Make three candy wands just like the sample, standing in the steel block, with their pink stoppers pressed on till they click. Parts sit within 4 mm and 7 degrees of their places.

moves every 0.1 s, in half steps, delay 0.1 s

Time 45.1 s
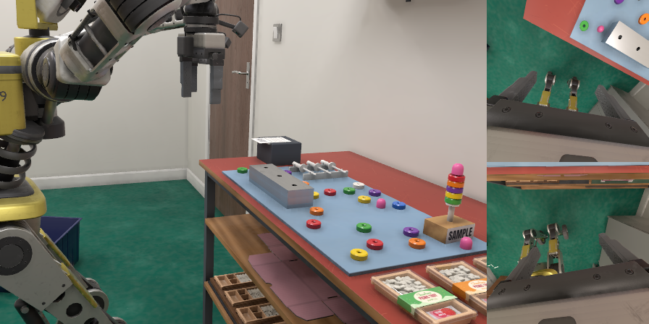C514 R478529489500600500556500417110e465485419 L473535579500600500557500418110e409492611

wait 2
R498500502502504502500
R498502506506508504500
R496504512510514506500
R496504516514518508500e496510490
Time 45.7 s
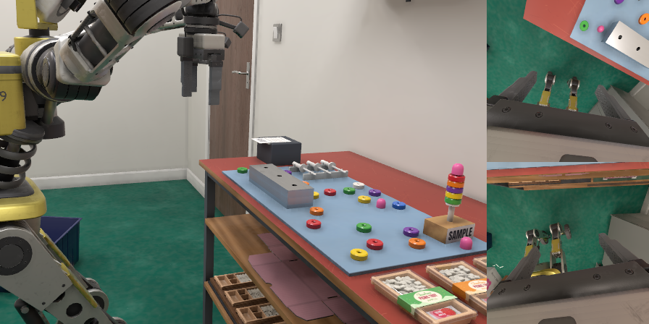C514 R478529490498600504551505414110e465486418 L473535579500600500557500418110e409492611

R494504520518524512500e494512488
R493504526522530516500e496522484
R491502532526536519500e498528484
R489498538530540525500e498532484
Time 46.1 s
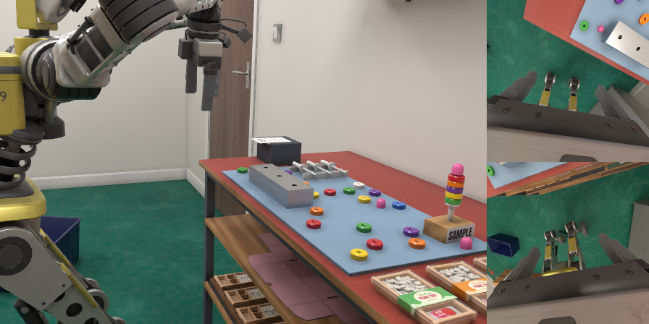C514 R476530496490597522530524408110e464490415 L473535579500600500557500418110e409492611

R485490546535544531500e496534482
R483480556539548541500e498540482
R481466564543550551500e502546486
R483448570547550561500e502552484
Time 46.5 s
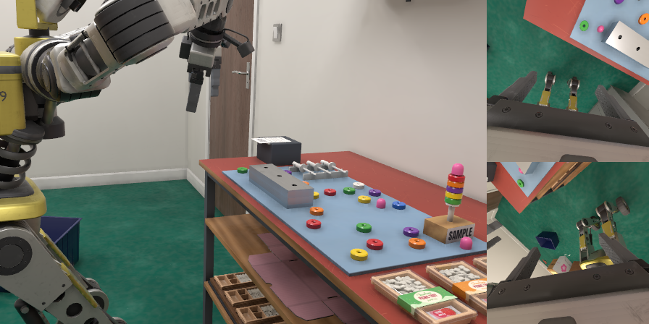C514 R473525508476581554486552416110e464498412 L473535579500600500557500417110e409492611

R485430570549548571500e504552490
R493410568552544579500e506554492
R505392562554538585500e512554500
R519380552552534593500e516554506
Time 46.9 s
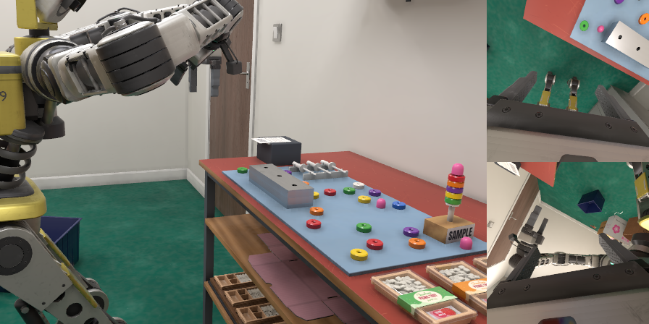C514 R471507522465535587430552451110e465509410 L473535579500600500557500418110e409492611

R537376539550530601500e518552510
R557382529546526605500e522548516 Le500500500
R574396521542520609500e526546519
R588412520536516617500e530540525
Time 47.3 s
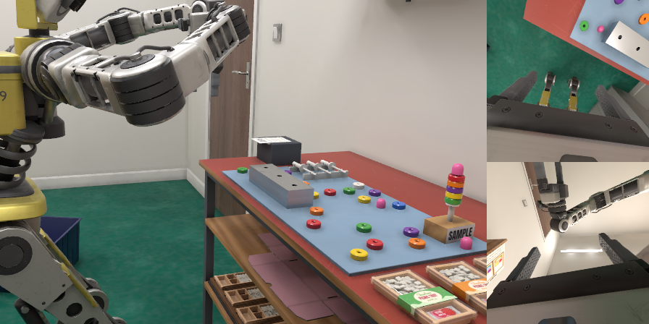C514 R482482528478480595403495477110e469519413 L473535579500600500557500418110e409492611

R598444522528510621500e533534533
R597474530520504622500e535528535
R593504538512498622500e537520543
R579528548506492620500e537518545
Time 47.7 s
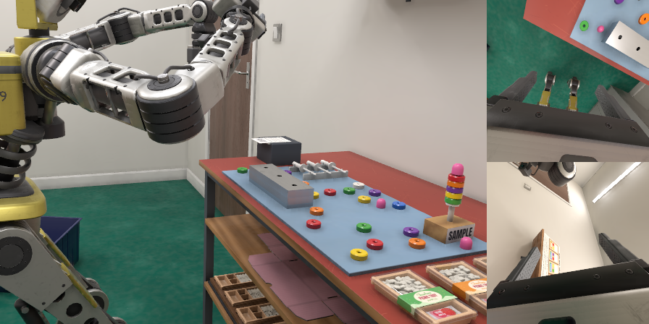C514 R503475535512460591442423474110e477524421 L473535579500600500557500418110e409492611

R561546555500488618500
R543560561496484616500
R527566563494482614500
R509574566490480612500
